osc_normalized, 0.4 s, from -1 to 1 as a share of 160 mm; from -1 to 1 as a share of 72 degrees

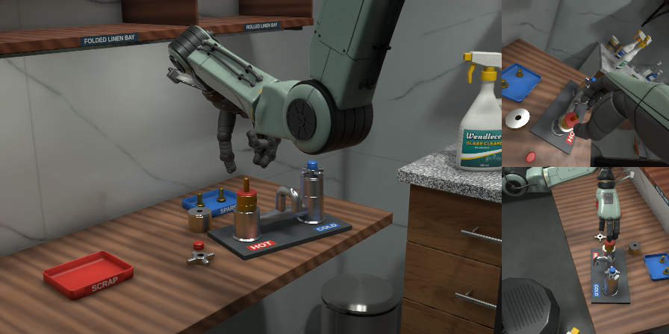R 472 -296 177, 0 0 -100, -43 -90 0, 52, tips 19 21 149, 31 92 150, 8 92 150, -13 48 79. Camera -122 720 517, 48 -83 -29, -87 -49 -1

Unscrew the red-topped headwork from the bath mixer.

[0.000, -0.001, -0.069, 0.000, 0.000, -0.042, 0.11, 0.000, 0.000, 0.000, 0.000, 0.000, 0.000, 0.000, 0.000, 0.000, 0.000, 0.000, 0.000]
